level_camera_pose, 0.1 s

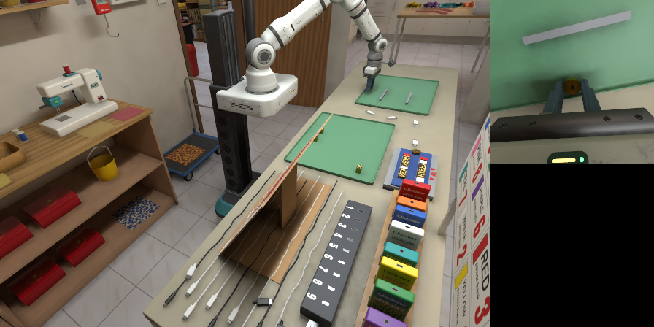R 626 614 1440, 1 100 0, -67 0 -75, 26. Base. Camera 642, -5 59 80, 100 9 0
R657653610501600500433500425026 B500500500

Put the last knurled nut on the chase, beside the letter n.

R655645604501600500442500419017
